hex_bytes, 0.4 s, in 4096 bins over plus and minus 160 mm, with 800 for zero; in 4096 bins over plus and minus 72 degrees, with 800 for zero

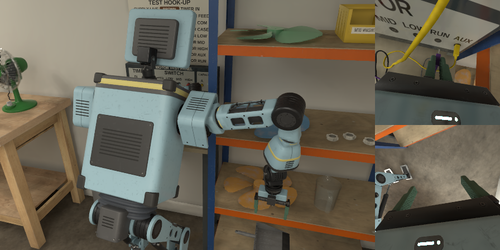R 330 898 966, 1 100 -1, 93 -1 -37, 110. L 69 681 1603, 20 74 64, 96 -1 -29, 11. Base. Camera 1611, -1 44 90, 100 3 0

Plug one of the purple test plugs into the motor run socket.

8008008008008008000008437FF84D800800800FFF800800800
